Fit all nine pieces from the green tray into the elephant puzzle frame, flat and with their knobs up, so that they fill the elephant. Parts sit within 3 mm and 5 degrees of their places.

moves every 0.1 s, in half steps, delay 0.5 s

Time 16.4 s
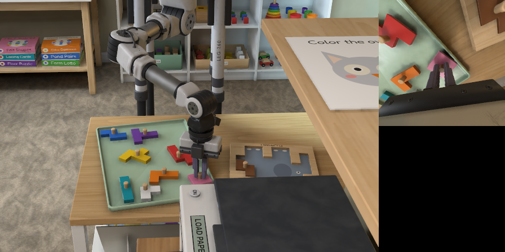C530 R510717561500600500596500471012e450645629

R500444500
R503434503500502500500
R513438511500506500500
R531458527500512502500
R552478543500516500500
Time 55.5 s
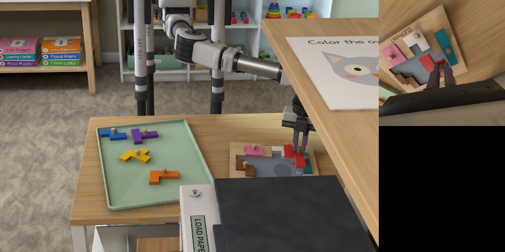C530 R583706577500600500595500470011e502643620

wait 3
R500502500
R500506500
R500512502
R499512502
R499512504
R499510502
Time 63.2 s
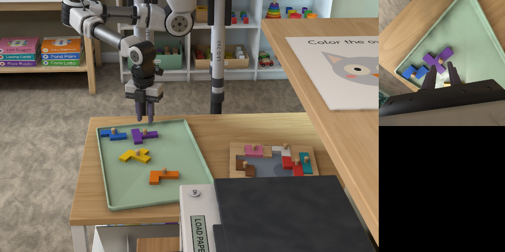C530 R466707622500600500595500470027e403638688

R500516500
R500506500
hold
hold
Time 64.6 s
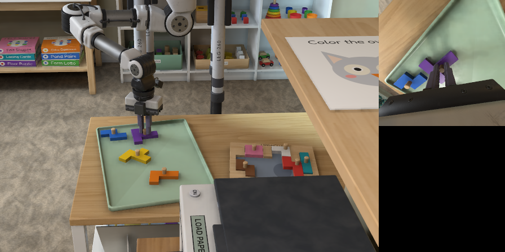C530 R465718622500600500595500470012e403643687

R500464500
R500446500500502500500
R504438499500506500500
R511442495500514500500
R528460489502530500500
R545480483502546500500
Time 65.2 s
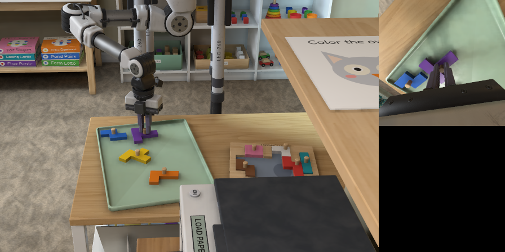C530 R465716622500600500595500470012e403641688

R560494477500560500500
R568498475500568498500
R572500474500574498500
R574500474500574498500
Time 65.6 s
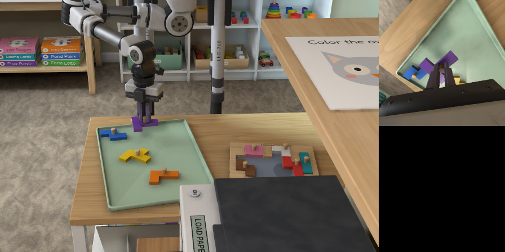C530 R467703621500600500593500463012e404635686

R573500472500574500500
R572500472500574500500
R572500474500576498500
R572500474500576498500
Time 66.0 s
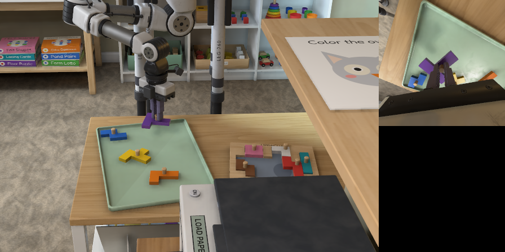C530 R480702617500600500568500427012e410632672

R572500472500574498500
R572500472500574500500
R574500474500574500500
R574498474500576498500
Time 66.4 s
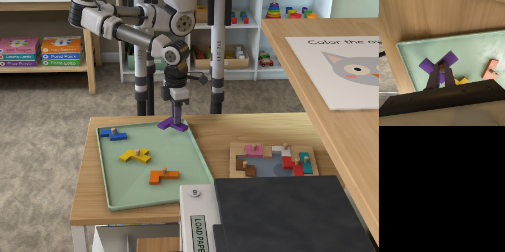C530 R495702611499600500521500402012e420629657

R572500472500576498500
R572500472500574500500
R572500472500574500500
R572500474500574500500
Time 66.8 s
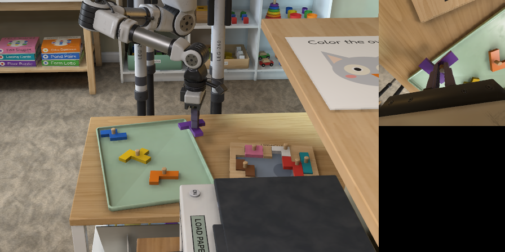C530 R510702606499600500468500405012e432626645

R572500472500574498500
R573500472500574498500
R572500472500574500500
R572500474500574500500e572504472
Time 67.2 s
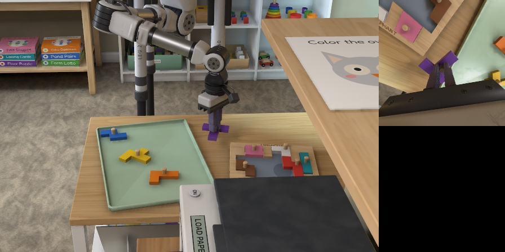C530 R526702600500600500424500435012e446624635

R572500474500574500500
R572500474500574500500
R564500476500566500500
R553500479498556500500
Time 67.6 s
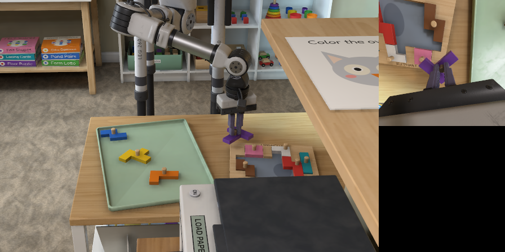C530 R541702595500600500401500484012e460624628

R536504485498538499500
R521510493500522498500
R508518498
R502522500
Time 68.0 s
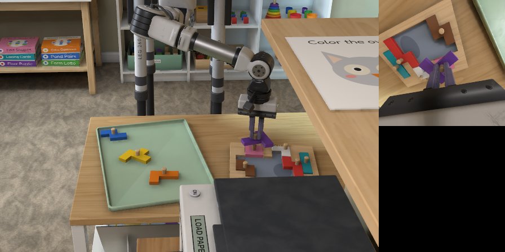C530 R556702589500600501407499536012e475624624

R500520500
R500512500
hold
hold
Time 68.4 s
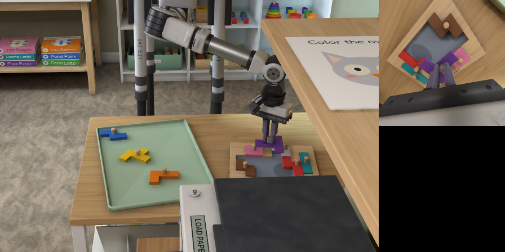C530 R563703587500600500418500557012e481626623

R500500500
hold
hold
hold
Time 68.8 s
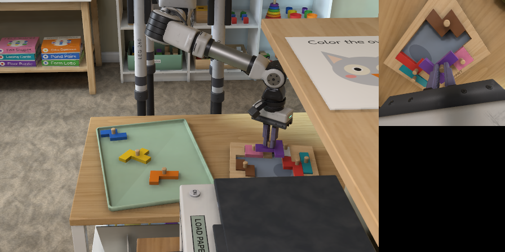C530 R563707587500600500418500557012e481627622

hold
R500502500
R500506498
R500510498
R499510496
R499508496
R499508496
R499510496
R501510496
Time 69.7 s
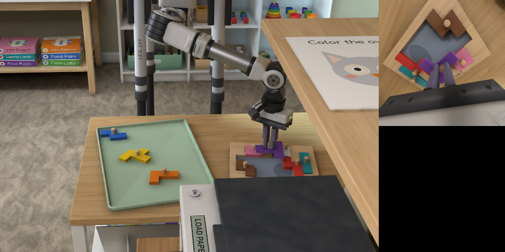C530 R563708587500600500418500557012e481628622

R501510498
R500510500
R499508502
R500508502
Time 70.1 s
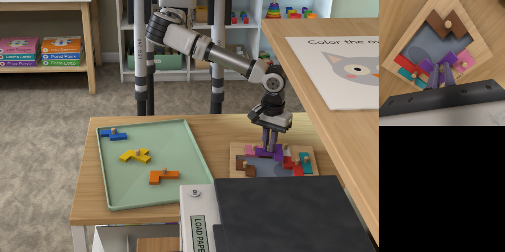C530 R562710586500600500418500557012e481629622

R500508500
R500506500
R500506500
R500506500
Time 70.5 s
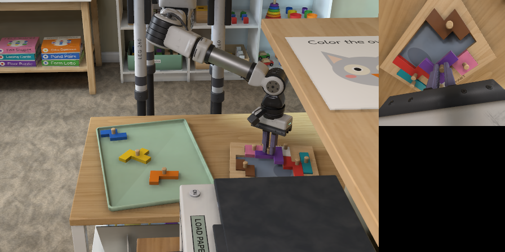C530 R563712585500600500418500557012e482630622

R500506500
R500506500
R500506500
R502508501
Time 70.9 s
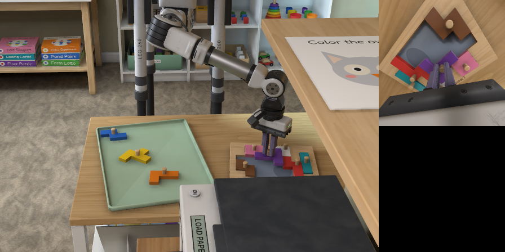C530 R563713585500600500418500557012e482631622

R502506501
R500504502
R500502502
R500502500
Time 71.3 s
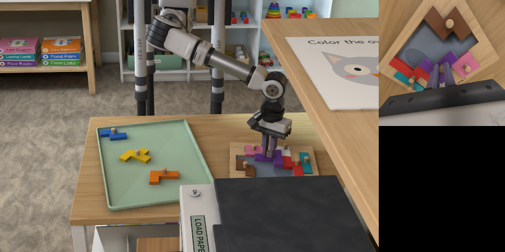C530 R563715586500600500418500557012e482632621

hold
hold
R500500500500500500510
R500500500500500500509
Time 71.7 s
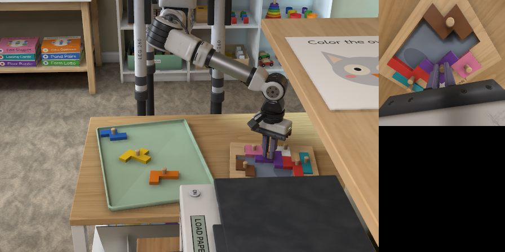C530 R563716586500600500418500557012e482632621

hold
hold
hold
hold
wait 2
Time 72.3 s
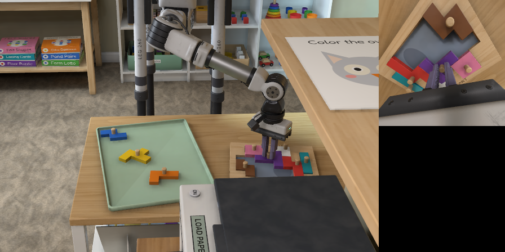C530 R563716586500600500418500557022e482632621

R500494500
R500484500500500500507
R500464500
R496448501
R484444504
R469450509
R441468518
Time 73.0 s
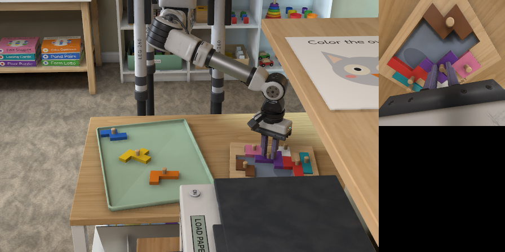C530 R563715586500600500418500557021e482631621

R412484527
R389496533e393486534
R379498537500500500500e380508539
R377500538e380508550
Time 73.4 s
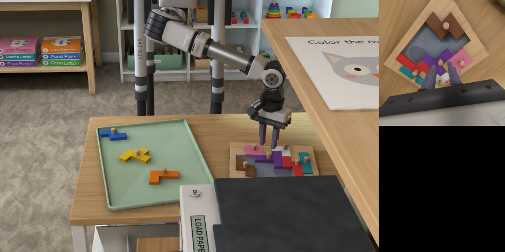C530 R560704587500600500418500557028e478625623

R376500538
R376500538
R376500538e397506574
R376500538e396526581
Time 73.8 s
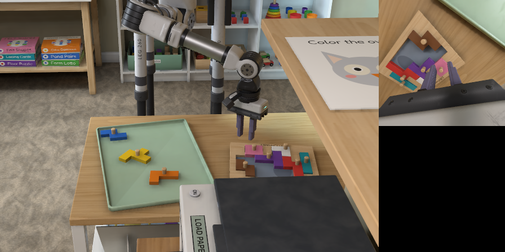C530 R538702593500600500418501557028e457622630

R376500538e406520589
R376500538e417506598
R376500538
R376502538
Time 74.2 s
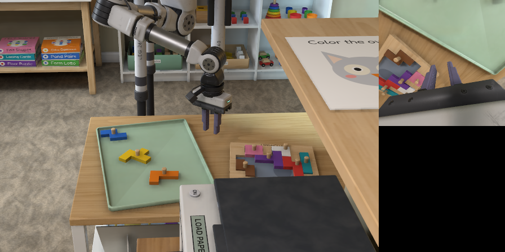C530 R512702601500600499418501557028e434621644

R375500536
R375500536500500502500
R377500536
R381500537
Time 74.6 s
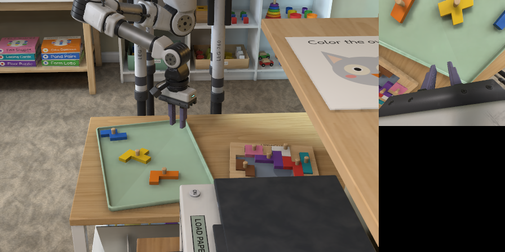C530 R486702609501600500418501557028e416624665

R387500536
R410506528
R437512519
R465518508
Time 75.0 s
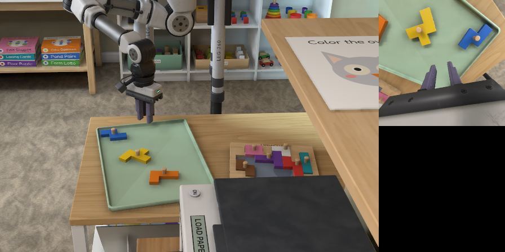C530 R460702616500600500418500557028e406624688

R486522503
R498520500
R500512500
hold
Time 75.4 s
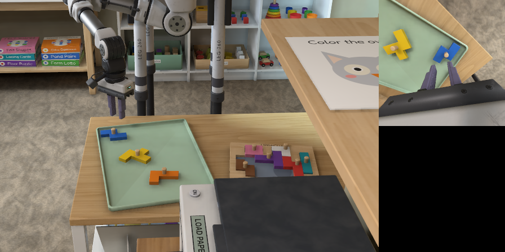C530 R441703622500600500418500557028e403625704

hold
hold
hold
hold
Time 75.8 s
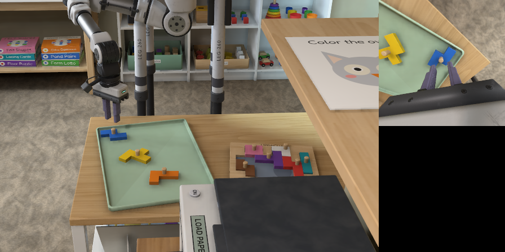C530 R439707623500600500418500557028e403627704

hold
R500504498
R501510498
R501524496
R501536494498500500500e494524493
R499542496e494530493
R500542498
R500528500
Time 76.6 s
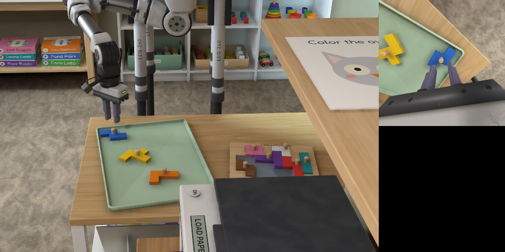C530 R439707623500600500418500557028e403627704

R502516500
hold
R500502500
hold
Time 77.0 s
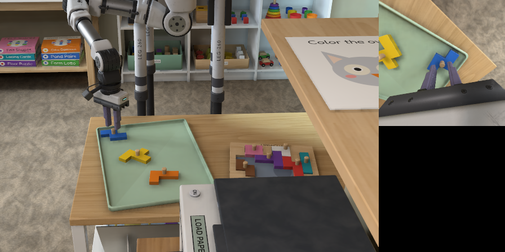C530 R439715622500600500418500557028e402633702

R500500500500500500472
hold
hold
hold
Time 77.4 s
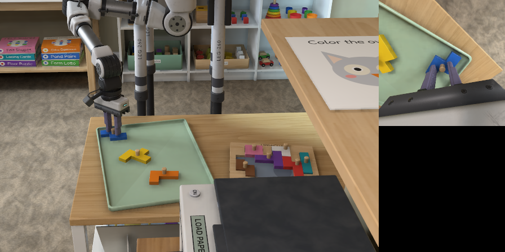C530 R439718622500600500418500557028e402634702

hold
hold
hold
hold
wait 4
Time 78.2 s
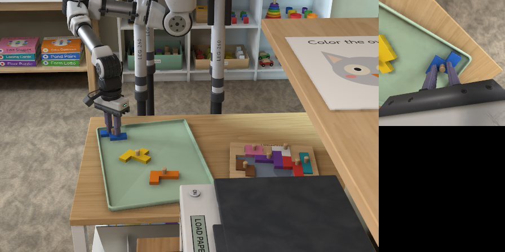C530 R439718622500600500418500557012e402634701

R500494500
R500484500
R498464500
R500444500
R508436498
R521440493502502500500
R546460485502504500500
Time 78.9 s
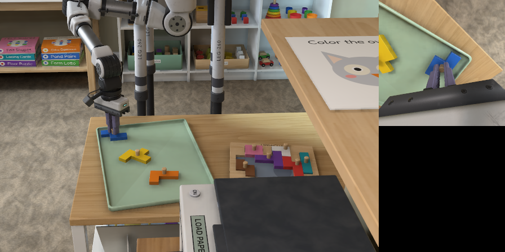C530 R439717622500600500418500557011e402633702

R572480474500506500500
R598494464500506500500
R612498461500508500500
R618500459500508498500
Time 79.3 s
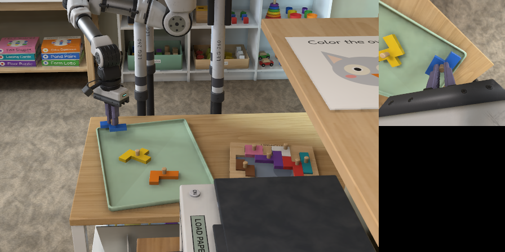C530 R440706621500600499418500557011e403626702

R618500459500508498500
R617500457500508498500
R617500457500510500500
R617500457500510500500e563508396
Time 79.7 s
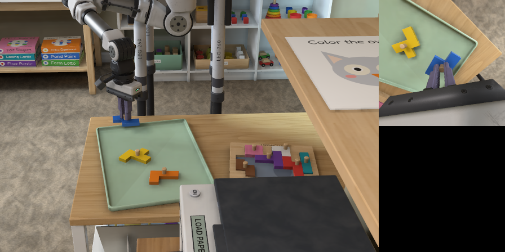C530 R457702616500600500421500561011e407623686

R618500459500508500500
R618500459500508498500
R617500457500508498500
R617500457500508498500
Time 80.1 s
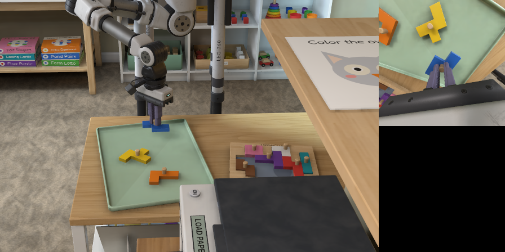C530 R481702607500600500424500566011e417623664

R617500457498508500500
R617500457498508500500
R615500458498508500500
R606500460500508500500
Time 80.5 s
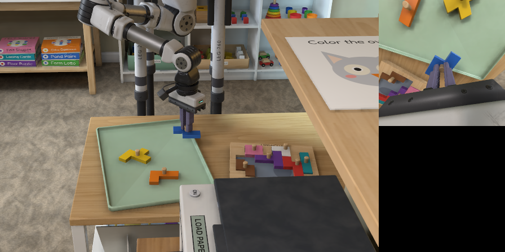C530 R506702598500600500429500570011e433624644

R590502466500508498500
R562506477
R536512487
R515520494
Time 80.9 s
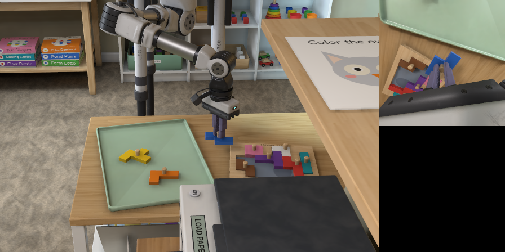C530 R531702590500600500433500574011e454626630

R504526499
R500522500
R500512500
hold
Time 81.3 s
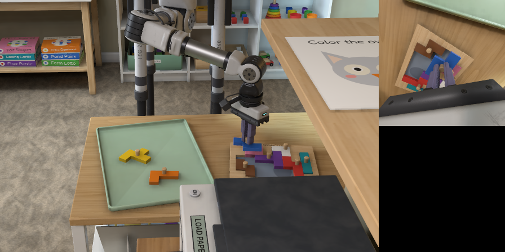C530 R548703584500600500436500577011e468629625

R500500500500502500500
hold
hold
hold
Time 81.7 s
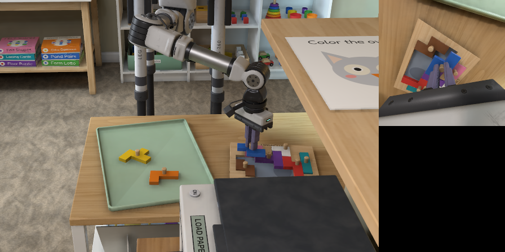C530 R549707584500600500436500577011e468631624

hold
hold
R498504500
R498508500
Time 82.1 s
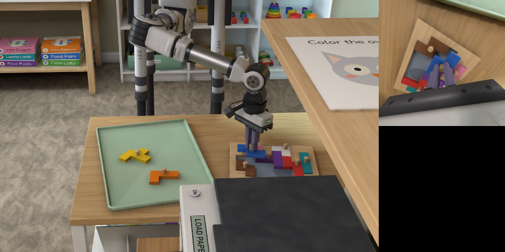C530 R549707584500600500437500578011e468631624

R500512500
R500512500
R500512498
R500510498
R500510500
R500510500
R500510500
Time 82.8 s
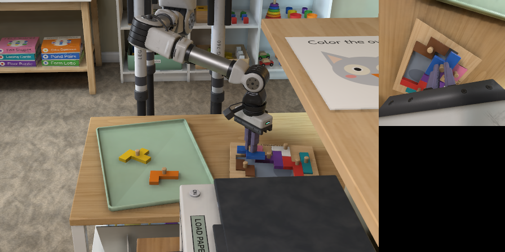C530 R549709583500600500437500578011e468632624

R500508500
R500508500
R500506500
R500506500
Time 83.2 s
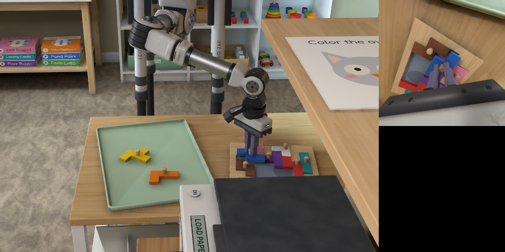C530 R549712583500600500437500578011e468633623

R500506500
R500506500
R500508500
R498508500
